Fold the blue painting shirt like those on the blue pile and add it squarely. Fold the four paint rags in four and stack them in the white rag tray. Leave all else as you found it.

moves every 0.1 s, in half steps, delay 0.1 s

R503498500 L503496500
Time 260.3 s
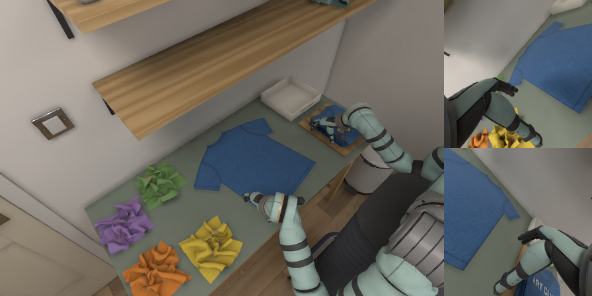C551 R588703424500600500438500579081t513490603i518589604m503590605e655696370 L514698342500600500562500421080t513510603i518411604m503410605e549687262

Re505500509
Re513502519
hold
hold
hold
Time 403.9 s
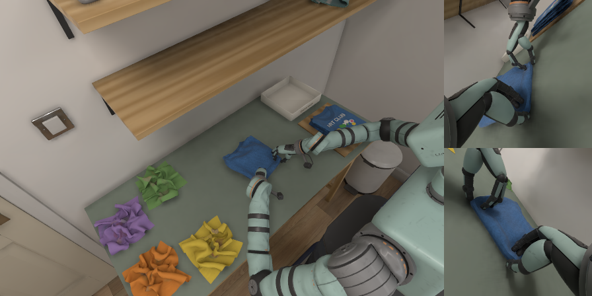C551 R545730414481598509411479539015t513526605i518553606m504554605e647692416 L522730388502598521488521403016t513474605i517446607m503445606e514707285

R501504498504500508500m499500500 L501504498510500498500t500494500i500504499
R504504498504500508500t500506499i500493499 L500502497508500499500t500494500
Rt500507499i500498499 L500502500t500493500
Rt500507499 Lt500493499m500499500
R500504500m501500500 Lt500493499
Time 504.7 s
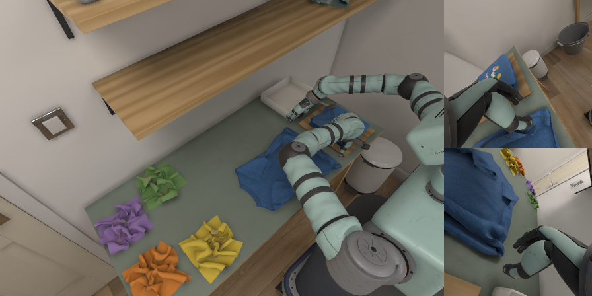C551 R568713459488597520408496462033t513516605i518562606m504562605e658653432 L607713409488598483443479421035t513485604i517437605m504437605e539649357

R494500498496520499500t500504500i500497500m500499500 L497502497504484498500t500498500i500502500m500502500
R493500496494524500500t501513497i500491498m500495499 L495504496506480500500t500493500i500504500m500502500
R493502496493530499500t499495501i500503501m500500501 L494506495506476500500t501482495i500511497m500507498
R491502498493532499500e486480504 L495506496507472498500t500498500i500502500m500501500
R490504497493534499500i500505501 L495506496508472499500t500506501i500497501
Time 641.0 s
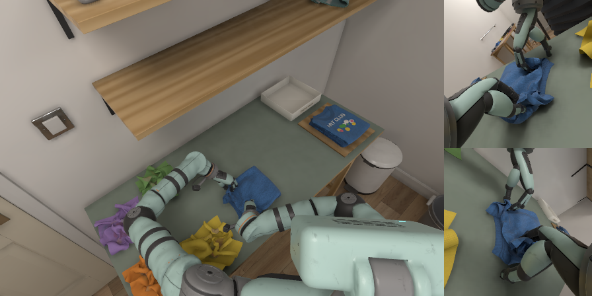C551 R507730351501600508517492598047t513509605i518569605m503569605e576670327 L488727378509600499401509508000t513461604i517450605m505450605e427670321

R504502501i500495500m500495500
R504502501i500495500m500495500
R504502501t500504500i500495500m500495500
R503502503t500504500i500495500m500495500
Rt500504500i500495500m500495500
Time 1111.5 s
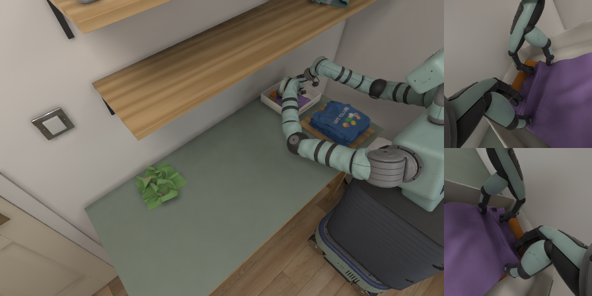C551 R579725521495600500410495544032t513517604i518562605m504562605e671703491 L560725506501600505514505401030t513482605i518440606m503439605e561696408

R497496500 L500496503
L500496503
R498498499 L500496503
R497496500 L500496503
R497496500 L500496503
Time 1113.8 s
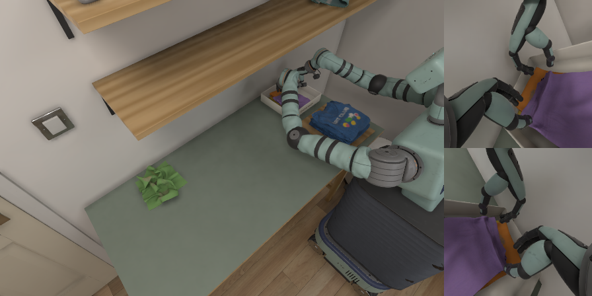C551 R579713523493600501410493543032t513517604i518562605m504562605e669697493 L559713507502600507514507401030t513482605i518440606m503439605e559690409

R509480502 L496480492502500501500
R506488500
L501494496
hold
hold
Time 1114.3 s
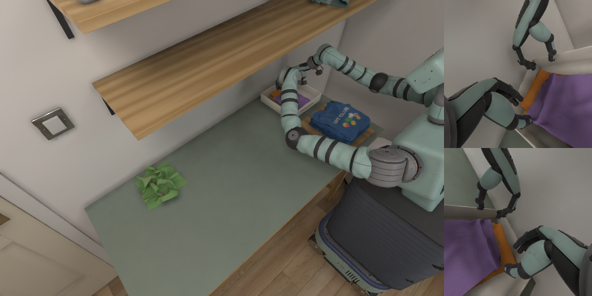C551 R580710523492600501410492543032t513517604i518562605m504562605e670696494 L558710506501600508514508401030t513482605i518440606m503439605e558690409

R505496494500496500500t500502500i500499500m500498500 L502496491500502500500t500499500i500501500m500501500
R509494489501492498500m500499500 L503496484498506499500
R511494483501490498500t500507499i500497500m500498500 L503494474497508500500
R514492478500488497500t500499500i500500501m500501500 L503492469496510502500
R516492477500486494500t500504500i500498500m500498500 L502492463496512502500
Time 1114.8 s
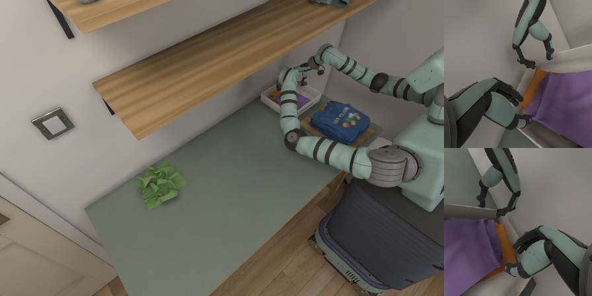C551 R582710521493600501408493538027t513521604i518560605m504560605e671697494 L558709502501600507509507401029t513482605i518440606m503440605e556691406

R518492476500484494500t500498500i500499500m500499500 L503492459496512502500
R518492473500482494500t500503500i500498500 L505492457494512500500
R519492474500482494500t500498500i500500501 L505492460494512500500
R518492476500484494500 L504492464494512500500
R515492479500486497500 L504492467494512500500
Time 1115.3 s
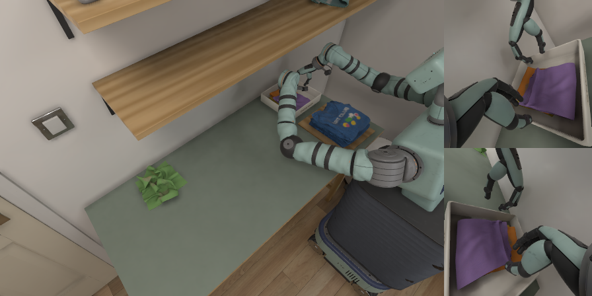C551 R586708515498600500403498523026t513521604i518560606m504559605e674698495 L559708491500600502498502400028t513481605i518440606m503440605e551691399

R511492483500488497500i500500499 L502494473497510500500
R509494486500492497500 L501494480499506502500
L502494488
hold
L503498500498500499500
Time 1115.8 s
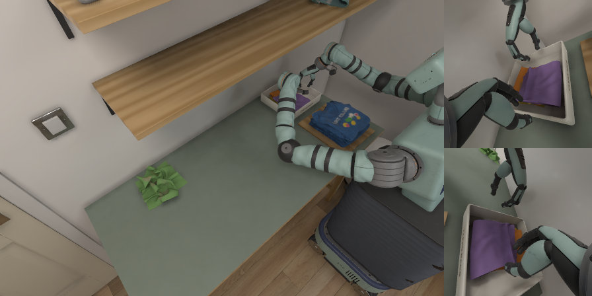C551 R588707511500600500401500515028t513519604i518560605m504559605e675698496 L559707486500600500492500400028t513481605i518440606m503440605e549691396

hold
L501496498
hold
R503498497 L501498498e502494501
R501500498e499492492 L501500498e504490498
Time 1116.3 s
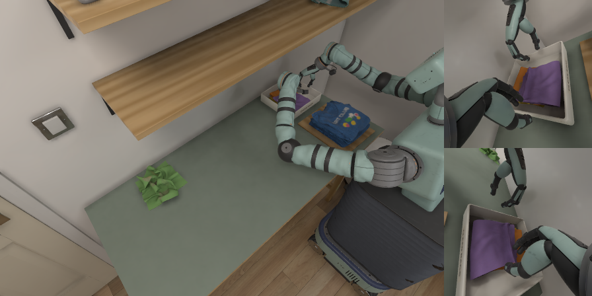C551 R588708511500600500401500516028t513519604i518560605m504559605e675698496 L559708486500600500492500400028t513481605i518440606m503440605e549691396

Re500484487 Le513488497
Re501480483 Le518486497
Re502478478 L503500497e521482494
R503500497e502474476 Le524478494
Re503470474 Le525476495
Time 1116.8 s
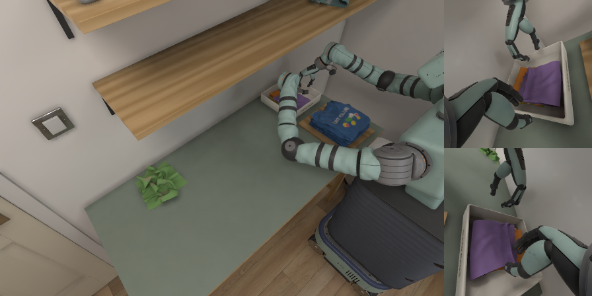C551 R588707511500600500401500516028t513519604i518560605m504559605e677692491 L559707486500600500492500400028t513481605i518440606m503440605e553685393

Re501466474 Le527474496
Re501464474 Le527472496
Re499466476 L503498497e525472498
R501498498e497468479 Le523474498
R503496500500500500500e497470482 L501498498e520476501
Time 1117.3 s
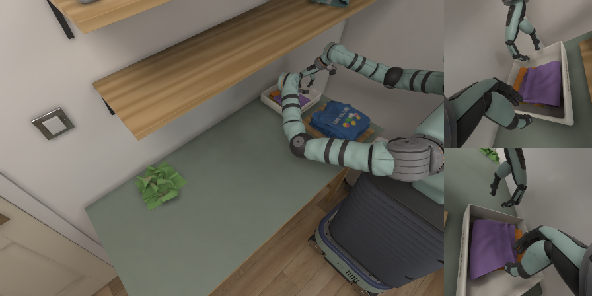C551 R588708511500600500401500515028t513519604i518560605m504559605e678683485 L560707486500600500491500400028t513481605i518440606m503440605e559678391

Re496474486 L501496498e517480501
Re496480489 L501494498e513484503
R503494497 Le509490502
R503494497
R501496498
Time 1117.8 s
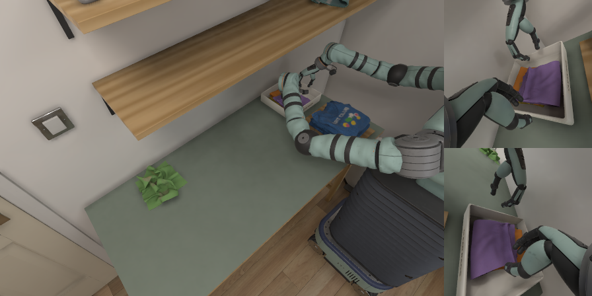C551 R589708511500600500401500515028t513519604i518560605m504559605e678679483 L559708486500600500492500400028t513481605i518440606m503440605e562674391

hold
hold
hold
hold
B500503500
B500509500
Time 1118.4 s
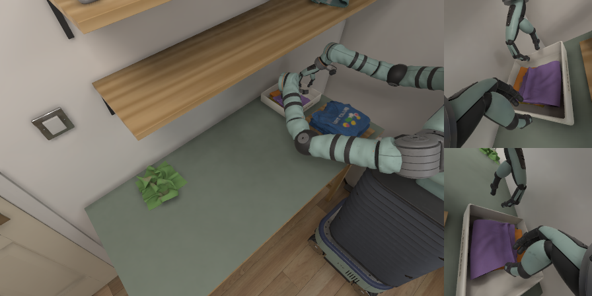C551 R588708511500600500401500515028t513519604i518560605m504559605e678679482 L560707486500600500492500400028t513481605i518440606m503440605e561674391

B500515500
B500521500
B500527500
B500533500
B500537500
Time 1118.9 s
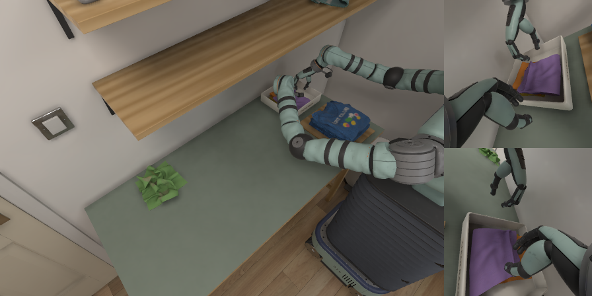C551 R580708505500600500401500515028t513519604i518560605m504559605e668679475 L551707480500600500492500400028t513481605i518440606m503440605e551674383

B500542500
B500547500
B500552500
B500556500
B500559500
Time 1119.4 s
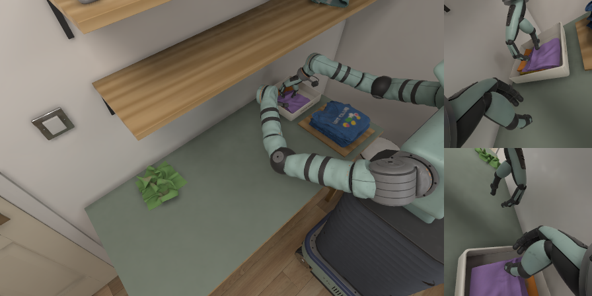C551 R560708489500600500401500515028t513519604i518560605m504559605e647679458 L531707464500600500492500400028t513481605i518440606m503440605e530674366

B500563500
B500566500
B500567500
B500569500
B500571500
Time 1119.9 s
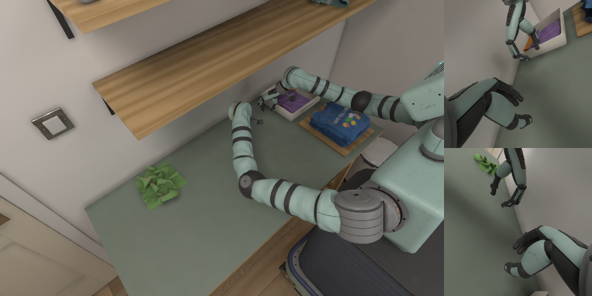C551 R531707467500600500401500515028t513519604i518560605m504559605e618679435 L502707441500600500492500400028t513481605i518440606m503440605e501674344

B500572500
B499572500
B499572500
B500572500
B500570500
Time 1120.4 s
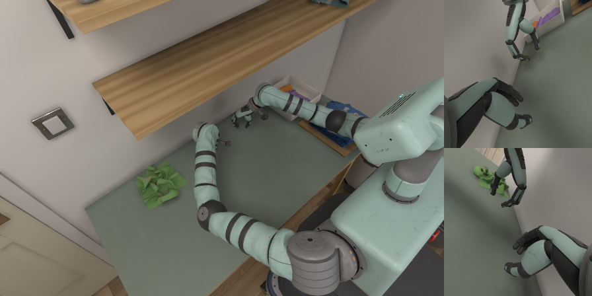C551 R500707442500600500401500515028t513519604i518560605m504559605e586679411 L471707416500600500491500400028t513481605i518440606m503440605e470674319

B500569500
B500567500
B500564500
B500561500
B500558500
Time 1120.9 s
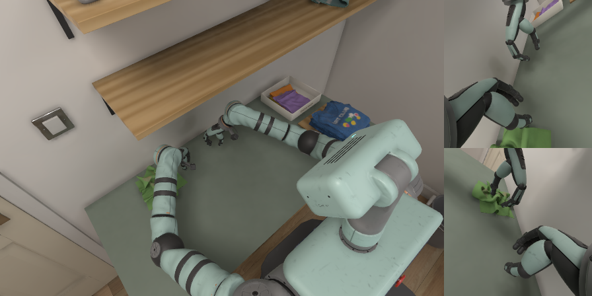C551 R470707418500600500401500515028t513519604i518560605m504559605e558679388 L441707393500600500492500400028t513481605i518440606m503440605e441674296

B500554500
B500550500
B500546500
B500541500
B500535500
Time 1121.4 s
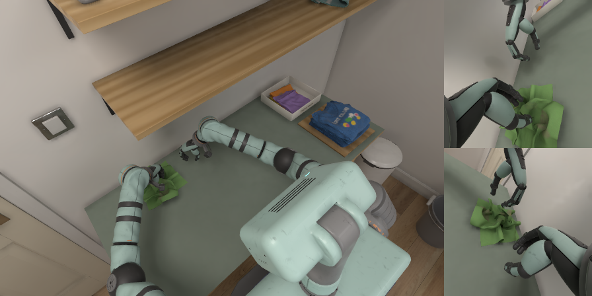C551 R448707401500600500401500515028t513519604i518560605m504559605e536679371 L419707376500600500492500400028t513481605i518440606m503440605e420674280

B500530500
B500525500
B500519500
B500513500
B500507500
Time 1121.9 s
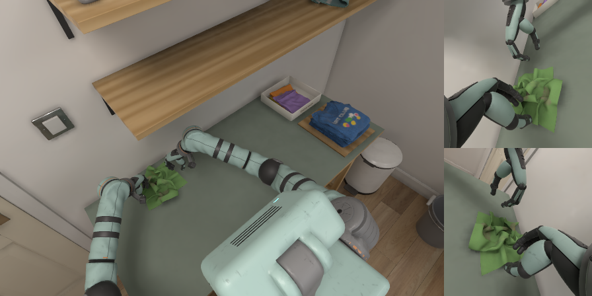C551 R437707392500600500401500515028t513519604i518560605m504559605e527679364 L408707367500600500491500400028t513481605i518440606m503440605e410674272

hold
hold
hold
hold
hold
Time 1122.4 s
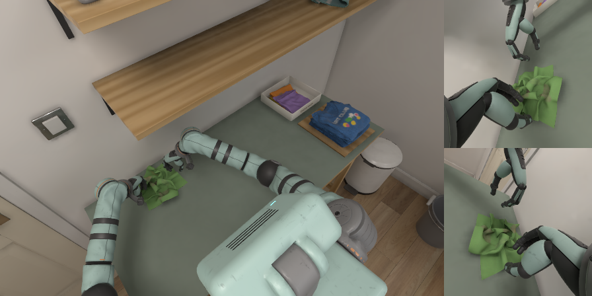C551 R437707392500600500401500515028t513519604i518560605m504559605e526679363 L408707367500600500491500400028t513481605i518440606m503440605e409674272

R503504497t500501500i500499500m500499500 L501504496500502500500t500498500i500501500m500502500
R504514498t500502500 L504514498500506500500t500496499i500504499m500501500
R504524498t501507499i500496500m500498500 L507524498500510500500t500498500i500501500m500501500
R506532500t500501500i500500501m499500500 L507532498500514500500
R507540498t500505499i500497499m500498499 L505538497502516501500i500499500
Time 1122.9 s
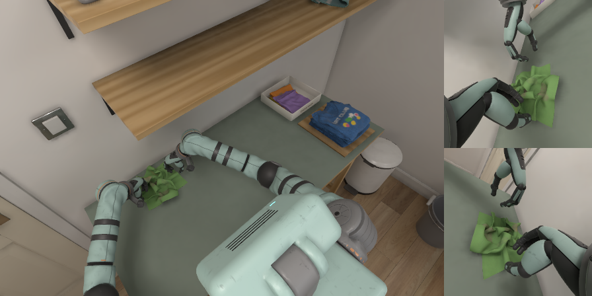C551 R437712392500600500401500515022t513523604i518558605m504558605e527681362 L408712367500600500486500401024t513479604i518442605m503441605e411677272

R505542497t499497501i500501500m500501500 L507542495502516501500
R505540497 L507540495500514500500
R506536500t500496501m500501501 L505534497500514500500
R506526500 L507526498500512500500
R504516498 L504518498500508500500
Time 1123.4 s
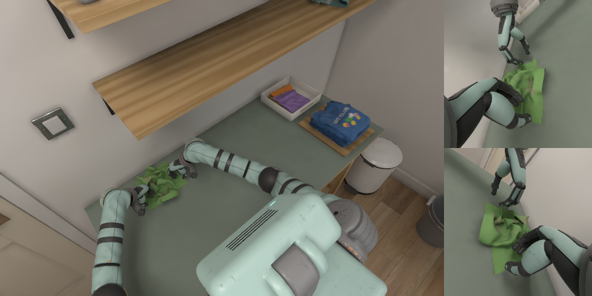C551 R438724392500600500401500515025t513521605i518558605m503559605e528685360 L409723366500600500472500404025t513479605i518442605m503442605e414681273

R503506497 L503508497
R503500497
hold
hold
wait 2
R501500498 L501500498
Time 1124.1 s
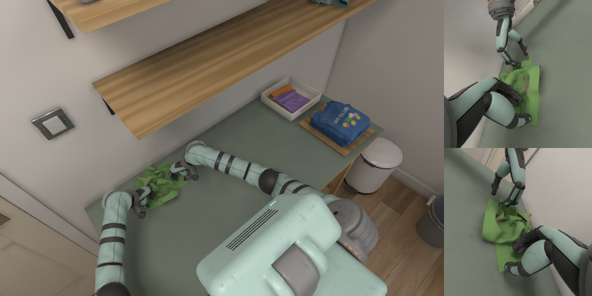C551 R438726392500600500401500515026t513520605i518558605m503559605e528686360 L410726366500600500469500405025t513479605i518442605m503442605e415681273

R501504498 L501504498
R501508498 L501510498
R501512498 L501514498
R501514498 L501514498
R503514500 L501512498
